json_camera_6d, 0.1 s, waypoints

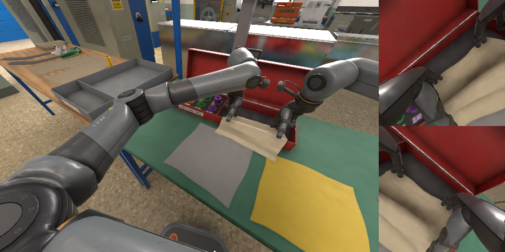R 347 17 497, -22 89 40, 46 -27 84, 96, tips 17 -13 122, 29 107 123, 6 108 125, -13 40 67. L 184 -44 556, -21 90 39, -45 26 -85, 96, tips 17 12 122, 29 -106 123, 6 -107 124, -13 -40 66. Base. Head 14 46. Camera 418, 0 -70 -72
{"right": {"position": [0.347, 0.017, 0.497], "rotation": [-0.858, -0.369, 0.356, 0.465, -0.266, 0.845], "gripper": 0.096, "thumb": [0.017, -0.013, 0.122], "index": [0.029, 0.107, 0.123], "middle": [0.006, 0.108, 0.125], "ring": [-0.013, 0.040, 0.067]}, "left": {"position": [0.184, -0.044, 0.556], "rotation": [0.866, 0.354, -0.352, -0.453, 0.262, -0.852], "gripper": 0.096, "thumb": [0.017, 0.012, 0.122], "index": [0.029, -0.106, 0.123], "middle": [0.006, -0.107, 0.124], "ring": [-0.013, -0.040, 0.066]}, "base": [0.000, 0.000, 0.000], "head": [0.249, 0.798]}

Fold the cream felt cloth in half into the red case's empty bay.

{"right": {"position": [0.347, 0.017, 0.497], "rotation": [-0.858, -0.370, 0.356, 0.464, -0.262, 0.846], "gripper": 0.092, "thumb": [0.017, -0.002, 0.124], "index": [0.028, 0.098, 0.125], "middle": [0.006, 0.103, 0.124], "ring": [-0.013, 0.040, 0.067]}, "left": {"position": [0.184, -0.044, 0.556], "rotation": [0.867, 0.350, -0.355, -0.455, 0.262, -0.851], "gripper": 0.092, "thumb": [0.017, 0.002, 0.124], "index": [0.028, -0.098, 0.124], "middle": [0.006, -0.103, 0.124], "ring": [-0.013, -0.041, 0.066]}, "base": [0.000, 0.000, -0.001], "head": [0.256, 0.794]}
